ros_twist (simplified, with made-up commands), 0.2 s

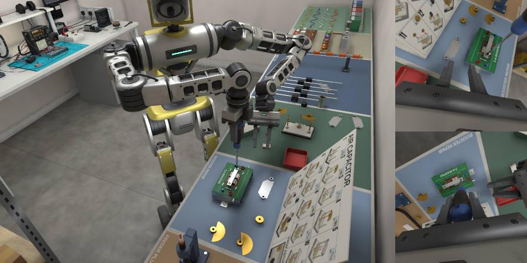R 417 64 212, 0 0 -100, -54 84 0, 33. L 397 172 112, 58 -40 -71, -57 -82 0, 32. Base. Camera 1045 -276 772, -76 25 -60, 37 93 -7

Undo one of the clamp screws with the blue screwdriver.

right_twist: {linear: {x: 0.001, y: 0.007, z: 0.000}, angular: {x: 0.01, y: 0.00, z: 2.24}}
right_gripper: {position: 0.023}
left_twist: {linear: {x: 0.000, y: 0.000, z: 0.000}, angular: {x: 0.00, y: 0.00, z: 0.00}}
left_gripper: {position: 0.032}
cmd_vel: {linear: {x: 0.000, y: 0.000}, angular: {z: 0.00}}
